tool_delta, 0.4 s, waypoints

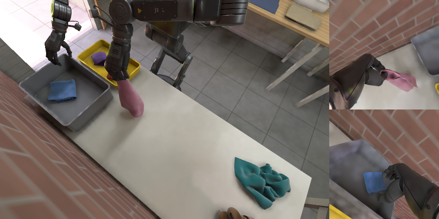R -480 680 593, -4 99 -9, -46 -10 -88, 60, tips 15 9 124, 21 84 125, 4 84 125, -13 85 122, -28 86 109. L -142 515 391, 4 99 10, 35 -11 93, 0, tips 17 -47 120, 16 -59 126, 4 -54 125, -13 -50 122, -27 -52 109. Base. Camera 892, 6 90 42, 100 -7 0

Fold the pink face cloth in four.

R500500500500500500501t500500500i500500500m500500500r500500500 L513540461484504475500t503478488i503524490m501508496r500500500l500500500 B500500500
